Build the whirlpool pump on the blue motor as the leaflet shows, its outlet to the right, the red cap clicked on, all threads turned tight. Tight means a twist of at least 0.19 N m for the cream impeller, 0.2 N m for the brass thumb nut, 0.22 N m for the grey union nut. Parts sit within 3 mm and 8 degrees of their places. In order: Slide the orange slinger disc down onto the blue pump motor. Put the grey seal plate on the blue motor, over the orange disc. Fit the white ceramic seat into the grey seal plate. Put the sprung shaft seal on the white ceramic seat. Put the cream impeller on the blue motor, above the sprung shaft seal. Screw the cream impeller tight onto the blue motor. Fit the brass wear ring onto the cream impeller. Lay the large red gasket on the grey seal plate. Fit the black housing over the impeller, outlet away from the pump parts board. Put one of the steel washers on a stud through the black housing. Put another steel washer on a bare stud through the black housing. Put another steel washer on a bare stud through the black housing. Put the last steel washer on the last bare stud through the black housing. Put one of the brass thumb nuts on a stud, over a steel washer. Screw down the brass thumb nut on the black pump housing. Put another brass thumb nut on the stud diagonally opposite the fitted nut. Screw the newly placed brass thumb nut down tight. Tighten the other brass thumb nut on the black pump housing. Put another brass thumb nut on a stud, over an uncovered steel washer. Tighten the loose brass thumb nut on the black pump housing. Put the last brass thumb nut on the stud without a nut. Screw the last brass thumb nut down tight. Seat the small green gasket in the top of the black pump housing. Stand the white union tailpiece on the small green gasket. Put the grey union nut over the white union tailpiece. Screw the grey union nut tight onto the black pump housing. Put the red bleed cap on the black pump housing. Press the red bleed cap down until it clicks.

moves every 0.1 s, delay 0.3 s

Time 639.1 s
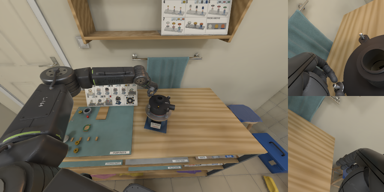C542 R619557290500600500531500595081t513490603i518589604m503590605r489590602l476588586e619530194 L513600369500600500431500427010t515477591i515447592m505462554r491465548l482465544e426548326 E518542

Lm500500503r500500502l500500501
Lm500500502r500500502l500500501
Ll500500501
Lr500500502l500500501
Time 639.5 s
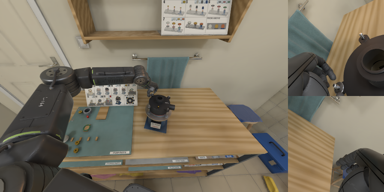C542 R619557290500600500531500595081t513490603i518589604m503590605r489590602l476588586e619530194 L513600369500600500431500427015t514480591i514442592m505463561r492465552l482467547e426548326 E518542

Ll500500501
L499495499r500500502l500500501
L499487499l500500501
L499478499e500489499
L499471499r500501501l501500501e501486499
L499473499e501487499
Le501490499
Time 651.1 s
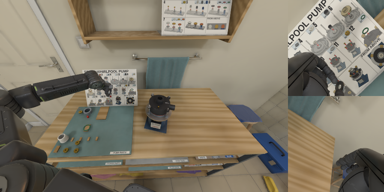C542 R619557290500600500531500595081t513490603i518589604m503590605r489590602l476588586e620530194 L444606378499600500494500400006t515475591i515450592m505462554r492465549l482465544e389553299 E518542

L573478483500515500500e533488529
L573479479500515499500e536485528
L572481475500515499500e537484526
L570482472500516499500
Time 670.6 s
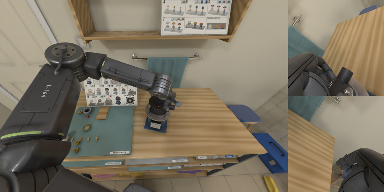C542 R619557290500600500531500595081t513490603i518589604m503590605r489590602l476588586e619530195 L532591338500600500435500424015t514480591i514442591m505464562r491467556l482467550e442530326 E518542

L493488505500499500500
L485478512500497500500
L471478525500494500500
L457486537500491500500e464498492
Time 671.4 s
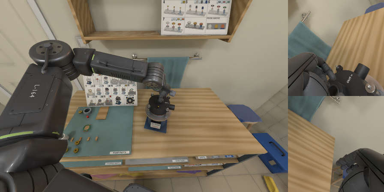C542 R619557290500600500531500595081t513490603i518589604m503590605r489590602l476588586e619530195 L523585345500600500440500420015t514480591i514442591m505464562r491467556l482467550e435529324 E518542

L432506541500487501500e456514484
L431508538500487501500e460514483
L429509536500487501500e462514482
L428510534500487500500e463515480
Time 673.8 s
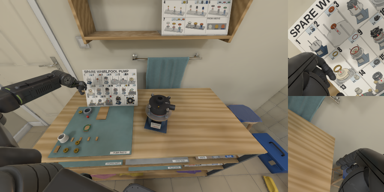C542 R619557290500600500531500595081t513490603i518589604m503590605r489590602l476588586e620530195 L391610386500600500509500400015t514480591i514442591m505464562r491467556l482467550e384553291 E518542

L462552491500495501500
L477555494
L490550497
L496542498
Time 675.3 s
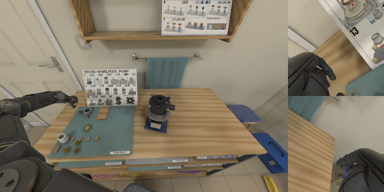C542 R619557290500600500531500595081t513490603i518589604m503590605r489590602l476588586e620530195 L367638382500600499520499402015t514480591i514442591m505464562r491467556l482467550e387560296 E518542

hold
L501499499
hold
hold
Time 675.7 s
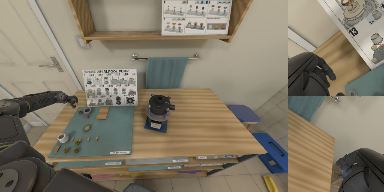C542 R619557290500600500531500595081t513490603i518589604m503590605r489590602l476588586e620530195 L368638382500600499520499402015t514480591i514442591m505464562r491467556l482467550e387560295 E518542

L501509500501500500500
L500519500
L500527499
L500529500
L500527499
L500521499
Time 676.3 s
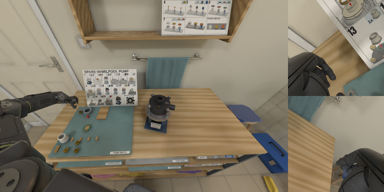C542 R619557290500600500531500595081t513490603i518589604m503590605r489590602l476588586e620530195 L368640382500600500520500402015t514480591i514442591m505464562r491467556l482467550e388560296 E518542

L500514499
hold
L500502499
hold
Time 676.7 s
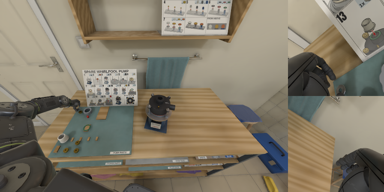C542 R619557290500600500531500595081t513490603i518589604m503590605r489590602l476588586e620530195 L368649382500600500520500402015t514480591i514442591m505464562r491467556l482467550e391566299 E518542

Li500499500
hold
Lt500497500i500502501
Lt500495500i500504501
hold
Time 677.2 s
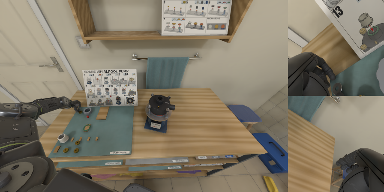C542 R619557290500600500531500595081t513490603i518589604m503590605r489590602l476588586e620530195 L368651382500600500520500402015t514480591i514441591m505464562r491467556l482467550e392567300 E518542

Li500505500
Li501505500
Lt500499500i501505500
Lt500498499i501505500
Lt500500499i500501499
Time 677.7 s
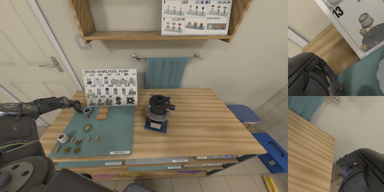C542 R619557290500600500531500595081t513490603i518589604m503590605r489590602l476588586e620530195 L368651382500600500520500402008t515475591i514445592m505464562r491467556l482467550e392567300 E518542

Lt500497498i500503498m500500498r500500498l501500498
Lm500500497
L500500499t501495498i501504499r500500497
Lm500500497l501500498
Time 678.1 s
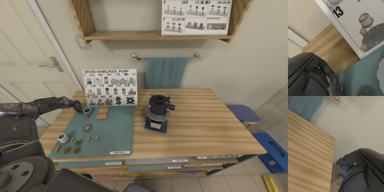C542 R619557290500600500531500595081t513490603i518589604m503590605r489590602l476588586e620530195 L368651382500600500520500402007t514475591i515448592m505464562r491467556l482467550e392567300 E518542

Lm500500497r500500498
Lr500500498l500500498
hold
Lm500500498r500500498l500500498
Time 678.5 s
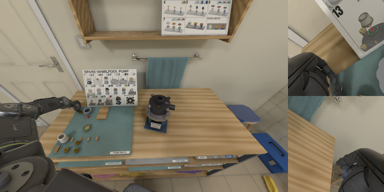C542 R619557290500600500531500595081t513490603i518589604m503590605r489590602l476588586e620530195 L368651382500600500520500402007t514475590i515448591m505464559r492467553l482467548e392567300 E518542

hold
hold
Lm500499498r500499499l500499499
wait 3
Lr500499499l500499499
hold
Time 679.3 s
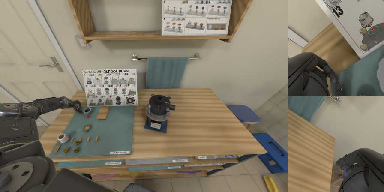C542 R619557290500600500531500595081t513490603i518589604m503590605r489590602l476588586e620530195 L368651382500600500520500402007t515475590i516448591m505463554r492466549l482466544e392567300 E518542

hold
Lt501493498i500506498r500499499
Lt501493497i500507497m500500499
hold
Li501507497r500499499
Ll500500499
hold
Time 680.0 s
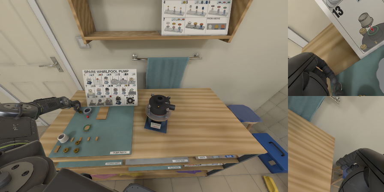C542 R619557290500600500531500595081t513490603i518589604m503590605r489590602l476588586e620530195 L368651382500600500520500402007t515475591i515448591m505463554r492465548l482465543e391567300 E518542

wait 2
L500491499t501494498i501506498
L500480499
L500463499t501495498i501505498
L501449499t500497499i500503499m500500501r500500501l501500501
L505437499m500500502r500501502l501500502
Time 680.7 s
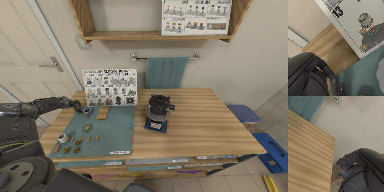C542 R619557290500600500531500595081t513490603i518589604m503590605r489590602l476588586e620530195 L368650382500600500520500402007t515475591i515449592m505463553r492464547l481465542e391567300 E518542

L512432500500501500500m500500503l501501502
L528438504500504500500t501496498i501504498l500501502
L544448507500506500500t500497499i501503499
L559459508500508500500t500497499i501503499
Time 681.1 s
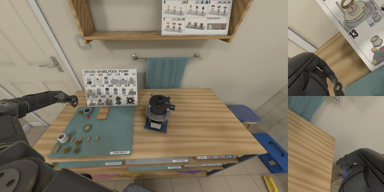C542 R619557290500600500531500595081t513490603i518589604m503590605r489590602l476588586e620530195 L368635382500600500520500402007t515475591i515449592m505463554r492464548l482465544e387560295 E518542

L557470507500508500500t499497501i500503501m500501507r500501506l500501505
L541481504i500503501
Lt500497501i500503501m500500505
Lt500496500i500503500
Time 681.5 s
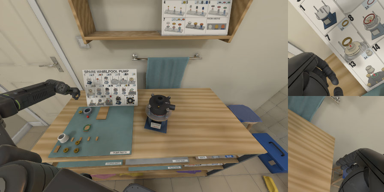C542 R619557290500600500531500595081t513490603i518589604m503590605r489590602l476588586e620530195 L381619385500600500514500401000t515471589i516453590m505463556r492465549l482466545e383555289 E518542

Lt500496500
Lt500496500
L499500499500499500500t500503500i499494500
L497502498500496500500t500510500i499489500
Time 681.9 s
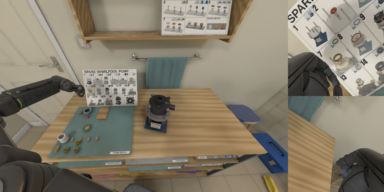C542 R619557290500600500531500595081t513490603i518589604m503590605r489590602l476588586e620530195 L389616385500600500511500401000t515467590i516457592m506463562r492466555l482467550e383555289 E518542

L494505498500492500500t500511501i499489500
L490508497500488500500t500508501
L488511496500484500500t500503500
L486513496500482500500t500501499
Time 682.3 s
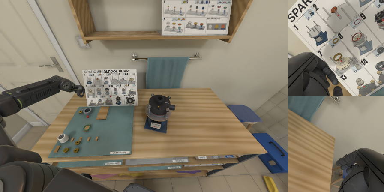C542 R619557290500600500531500595081t513490603i518589604m503590605r489590602l476588586e620530195 L388617385500600500512500401003t515471591i515450592m506463562r492466555l482467550e383555289 E518542

L485513496500480500500
L485513496501480500500
L485513496501480500500
L485514495500480501500
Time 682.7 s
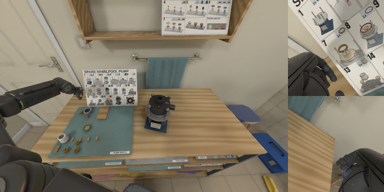C542 R619557290500600500531500595081t513490603i518589604m503590605r489590602l476588586e620530195 L385620384500600500528500404010t514477591i515445592m506463562r492466555l482467550e384555290 E518542

L485514496500480500500
L485515496500480500500
L486518496500481500500
L488523496500484501500
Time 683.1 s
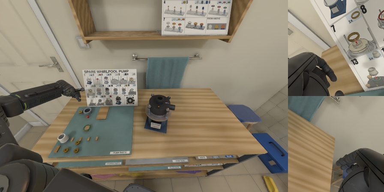C542 R619557290500600500531500595081t513490603i518589604m503590605r489590602l476588586e620530195 L380624383500600500548500412011t514477590i515445592m506463562r492466555l482467550e384556291 E518542

L491528497500488501500
L494528498
L497524499500496500500
L499515499
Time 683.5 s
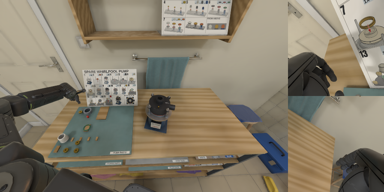C542 R619557290500600500531500595081t513490603i518589604m503590605r489590602l476588586e620530195 L376631383500600500564500423011t514477590i515445592m506463562r492466555l482467550e386557294 E518542

hold
hold
hold
hold
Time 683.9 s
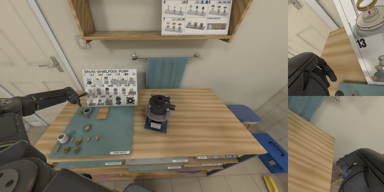C542 R619557290500600500531500595081t513490603i518589604m503590605r489590602l476588586e620530195 L375638382500600500568500426011t514477590i515445592m506463562r492466555l482467550e388559297 E518542

L501509499
L501519498
L501528498e510508512
L501530498e511510513
L501527499e511510511
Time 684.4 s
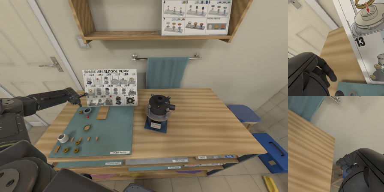C542 R619557290500600500531500595081t513490603i518589604m503590605r489590602l476588586e620530195 L375639382500600500568500426011t514477590i515445592m506463562r492466555l482467550e389560298 E518542

L500521499e509509508
L500513498e506505506
hold
hold
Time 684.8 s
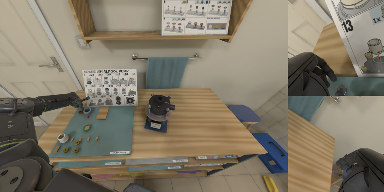C542 R619557290500600500531500595081t513490603i518589604m503590605r489590602l476588586e620530195 L375648382500600500568500426011t514477590i515445592m506463562r492466555l482467550e392562301 E518542

hold
hold
hold
Lt500495500i500505500
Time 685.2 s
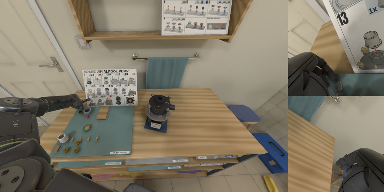C542 R619557290500600500531500595081t513490603i518589604m503590605r489590602l476588586e620530195 L375651382500600500568500426011t514477590i515445592m506463562r492466555l482467550e393563303 E518542

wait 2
Lt500501500i500500501
Lt500500499i500503499
Lt501498498i501504498m500500497r500500497l501500498
Lt501497498i501505498
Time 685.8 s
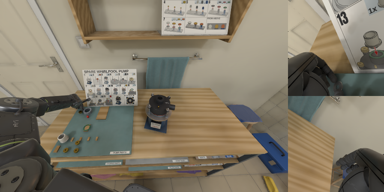C542 R619557290500600500531500595081t513490603i518589604m503590605r489590602l476588586e620530195 L375650382500600500568500426006t514474591i515448592m506463562r492466555l482467550e393563303 E518542

hold
Lt500496499m500500497r500500498l500500498
Lr500500498l500500498
Lm500500497r500500498
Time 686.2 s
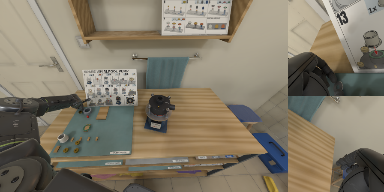C542 R619557290500600500531500595081t513490603i518589604m503590605r489590602l476588586e620530195 L375651382500600500568500426006t515475590i515449591m506463560r492466553l483467548e393563303 E518542

Lm500500497r500500498l500500498
hold
hold
Lr499499499l500499499
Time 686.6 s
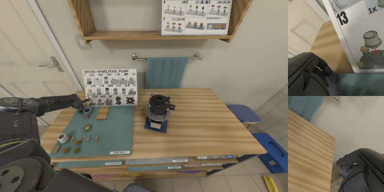C542 R619557290500600500531500595081t513490603i518589604m503590605r489590602l476588586e620530195 L375651382500600500568500426006t515475590i515449591m506463557r492466551l482467546e393563303 E518542

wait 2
L500498499
L500495499
L500492500
L500489500
L500487499
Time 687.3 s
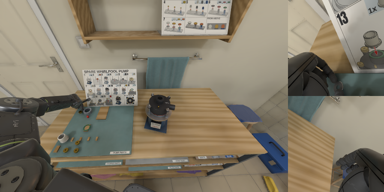C542 R619557290500600500531500595081t513490603i518589604m503590605r489590602l476588586e620530195 L375651382500600500568500426006t515475590i515449591m506463555r491465549l482466544e393563303 E518542

L500486499
L500486499
L500485499
L500484499
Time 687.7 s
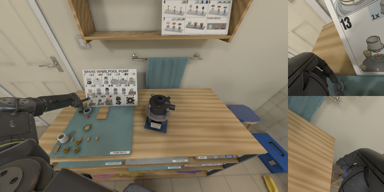C542 R619557290500600500531500595081t513490603i518589604m503590605r489590602l476588586e620530195 L375648382500600500568500427006t515475591i515449591m506463555r491465549l482466544e392562302 E518542

L501484499
L500488499
hold
hold
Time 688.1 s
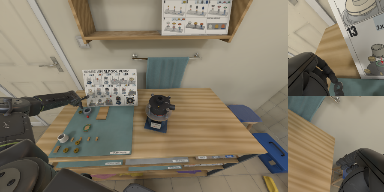C542 R619557290500600500531500595081t513490603i518589604m503590605r489590602l476588586e620530195 L375644382500600500568500426006t515475591i515449591m506463555r491465549l482466544e390561300 E518542

hold
hold
L502489500
L506480501501501500500
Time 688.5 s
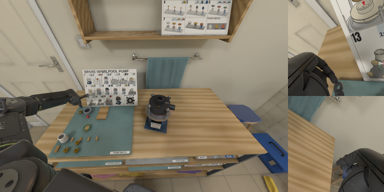C542 R619557290500600500531500595081t513490603i518589604m503590605r489590602l476588586e620530195 L375641382500600500568500426006t515475591i515449591m506463555r491465549l482466544e389560299 E518542

L518470504501504500500
L532465508500508500500
L548464512500512500500
L558464514500515500500
L565465513500516500500e505490509
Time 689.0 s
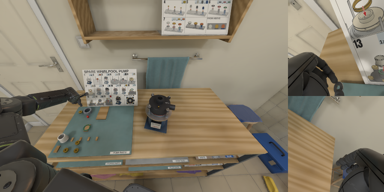C542 R619557290500600500531500595081t513490603i518589604m503590605r489590602l476588586e620530195 L377637382500600500567500426006t515475591i515449591m506463555r491465549l482466544e388558297 E518542

L568466512500517500500e507489512
L570467510500517500500
L571468508500518500500
L572468506500518500500
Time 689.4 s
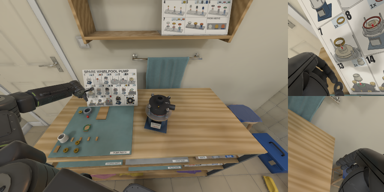C542 R619557290500600500531500595081t513490603i518589604m503590605r489590602l476588586e620530195 L392626387500600500556500417006t515475591i515449591m506463555r491465549l482466544e388556298 E518542

L572469504500518499500
L572470502500518499500
L572471500500519499500e519488520
L573473498500519500500e521488521
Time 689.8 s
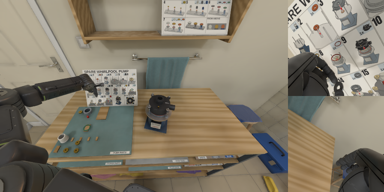C542 R619557290500600500531500595081t513490603i518589604m503590605r489590602l476588586e620530195 L414616390499600500540501408006t515475591i515449591m506463555r491465549l482466544e391553302 E518542

L574473496500519500500t500495498r500499499l500499499e523485521
L574475494500519500500
L574475492500519499500
L573476491500520499500
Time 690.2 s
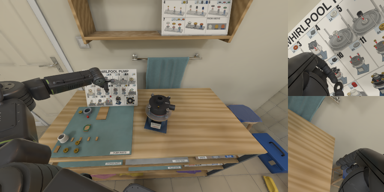C542 R619557290500600500531500595081t513490603i518589604m503590605r489590602l476588586e620530195 L436608390500600501522501402006t515475591i515449591m506463555r491465549l482466544e396550307 E518542

L574478489500520499500
L574480487500520500500e533488521
L574481485500520500500e534488520
L574482483500520500500e536488519
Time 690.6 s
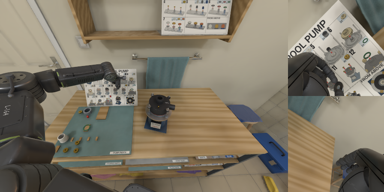C542 R619556290500600500531500595081t513490603i518589604m503590605r489590602l476588586e620530195 L459600389500600501502501400006t515475591i515449591m506463555r491464548l482465543e404546313 E518542

L574484480500520499500e537491518
L573486478500521499500e539491517
L573487476500521499500e541493516
L572488474500521499500e542492514
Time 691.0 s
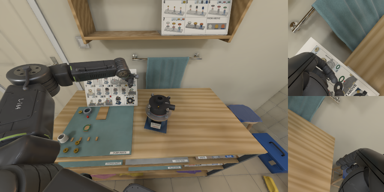C542 R619557290500600500531500595081t513490603i518589604m503590605r489590602l476588586e620530194 L482594385499600501480500402006t515475591i515449591m506463555r491464548l482465543e414543320 E518542

L572490472500520499500
L570492470500520500500
L568494468500520500500
L563495468500518499500e543498507
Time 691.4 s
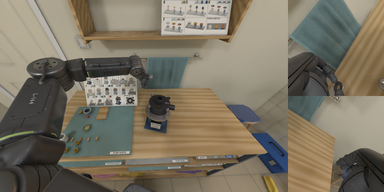C542 R619557290500600500531500595081t513490603i518589604m503590605r489590602l476588586e620530194 L504590378500600501459500409006t515475591i515449591m506463555r491464548l482465543e426540325 E518542

L555498469500516499500e539499505
L542505475500513499500e532502504
L529511481500509499500
L516512489
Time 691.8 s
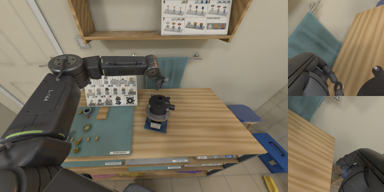C542 R619557290500600500531500595081t513490603i518589604m503590605r489590602l476588586e619530194 L526588369499600500441500419006t515475591i515449591m506463555r491464548l482465543e439539328 E518542

hold
hold
L500500499500501500500
hold
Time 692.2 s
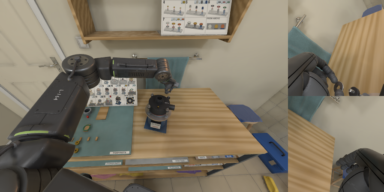C542 R619557290500600500531500595081t513490603i518589604m503590605r489590602l476588586e619530195 L537590362500600500432500426006t515475591i515449591m506463555r491464548l482465543e447540329 E518542

L499499499
hold
hold
hold
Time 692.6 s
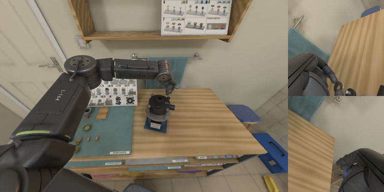C542 R619557290500600500531500595081t513490603i518589604m503590605r489590602l476588586e619530194 L538591362500600500432500427006t515475591i515449591m506463555r491464548l482465543e448540329 E518542

L497499499
L496500500
hold
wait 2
L499499499
